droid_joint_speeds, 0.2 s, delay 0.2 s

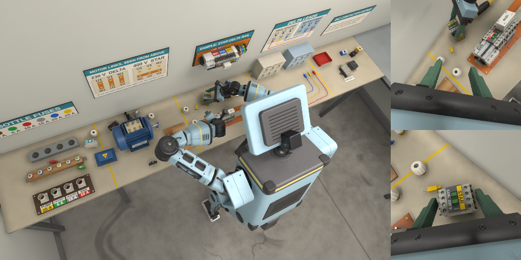R joints 90 18 -88 63 -89 35 -22, 653 -5 62, 36 60 -71, 86 -51 1, 76. L joints 121 42 -107 136 -135 69 37, 455 104 212, 65 -24 -72, -74 -43 -52, 55. Torso joints 465. Base. Camera -41 650 1560, 30 -29 -91, -43 -89 14

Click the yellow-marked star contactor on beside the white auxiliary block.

[0.00, 0.00, 0.00, 0.01, -0.01, 0.00, 0.01, 0.52, 0.00, 0.00, 0.00, 0.00, 0.00, 0.00, 0.00, 0.50, 0.000, 0.000, 0.000, 0.00]
